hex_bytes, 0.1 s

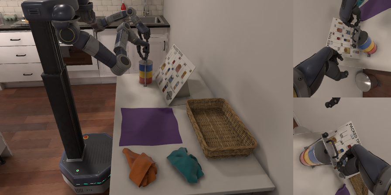R -8 535 1303, 20 95 -24, 88 -7 48, 6, tips 15 30 124, 16 58 126, 7 45 62, -10 43 56, -22 42 51. L -13 501 1529, 19 98 9, -64 6 77, 26, tips 15 -18 124, 15 -75 126, 6 -43 74, -10 -40 66, -21 -39 59. Base. Camera 1604, 0 55 83, 100 0 0

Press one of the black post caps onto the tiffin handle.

8057FF80C800800800FFF800800800800800800800800800800800800800800800800800800800800800BB2800800800800800800800800800800800800800800800800800800
